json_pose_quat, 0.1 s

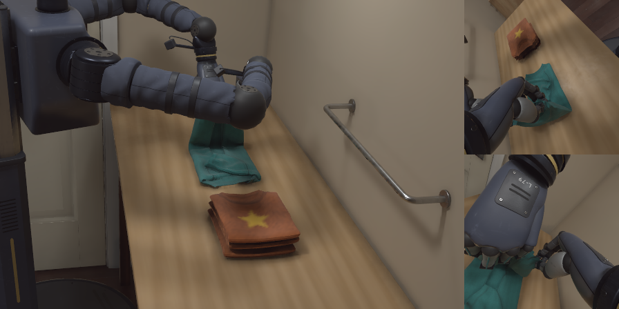R 572 -48 171, 8 26 -96, 43 86 27, 0, tips 15 38 124, 21 52 126, 4 52 127, -12 47 122, -28 49 109. L 466 -13 160, 10 28 -95, 17 94 29, 0, tips 12 -49 119, 22 -57 125, 3 -60 126, -13 -52 122, -28 -53 109. Camera -372 -1442 864, 49 74 -46, 85 -52 7
{"right": {"position": [0.572, -0.048, 0.171], "rotation": [0.012, 0.227, 0.964, 0.138], "gripper": 0.000, "thumb": [0.015, 0.038, 0.124], "index": [0.021, 0.052, 0.126], "middle": [0.004, 0.052, 0.127], "ring": [-0.012, 0.047, 0.122], "little": [-0.028, 0.049, 0.109]}, "left": {"position": [0.466, -0.013, 0.160], "rotation": [0.035, 0.090, 0.985, 0.146], "gripper": 0.000, "thumb": [0.012, -0.049, 0.119], "index": [0.022, -0.057, 0.125], "middle": [0.003, -0.060, 0.126], "ring": [-0.013, -0.052, 0.122], "little": [-0.028, -0.053, 0.109]}}

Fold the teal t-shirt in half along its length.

{"right": {"position": [0.564, -0.068, 0.168], "rotation": [0.013, 0.226, 0.963, 0.149], "thumb": [0.022, 0.080, 0.098], "index": [0.019, 0.026, 0.112], "middle": [0.005, 0.037, 0.118], "ring": [-0.012, 0.047, 0.121], "little": [-0.027, 0.049, 0.109]}, "left": {"position": [0.460, -0.032, 0.158], "rotation": [0.037, 0.090, 0.982, 0.161], "thumb": [0.021, -0.077, 0.101], "index": [0.020, -0.034, 0.114], "middle": [0.005, -0.043, 0.118], "ring": [-0.012, -0.052, 0.122]}}
